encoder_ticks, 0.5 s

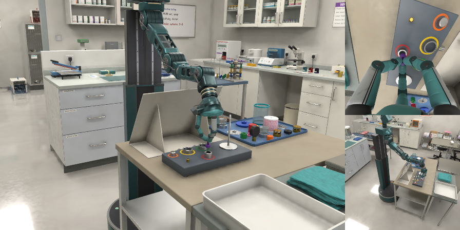R joints -7 50 43 -7 -54 -168, 695 60 119, 0 0 -100, -100 5 0, 3, tips 0 -9 152, 9 5 152, -8 5 152. Torso joints 778. Base. Camera 1700 -431 508, -91 31 -26, 32 95 1
1972,2619,2536,1963,1438,131,3,0,-9,152,9,5,152,-8,5,152,778,0,0,2048

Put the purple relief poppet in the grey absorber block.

1972,2618,2539,1963,1436,131,0,0,-2,148,1,-4,146,1,-2,147,765,0,0,2048
